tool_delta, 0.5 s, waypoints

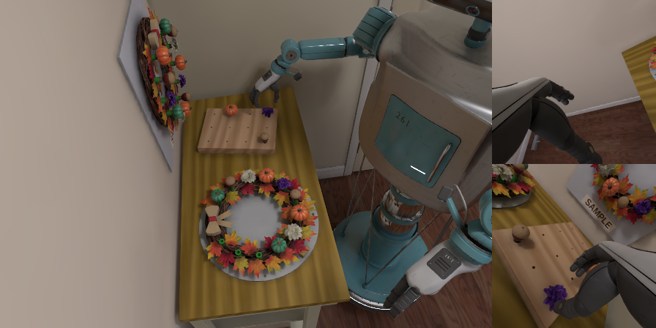R -16 938 1025, 1 100 -1, -97 0 -24, 58, tips 15 11 124, 21 83 125, 4 83 126. L 245 689 213, 0 100 0, 83 0 56, 96, tips 15 12 123, 21 -106 124, 4 -106 125. Base. Camera 1046, -8 79 61, 99 10 0

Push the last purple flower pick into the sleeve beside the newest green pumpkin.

R493496510500500500501t500500500i500500500m500500500 L501499501 B500500500
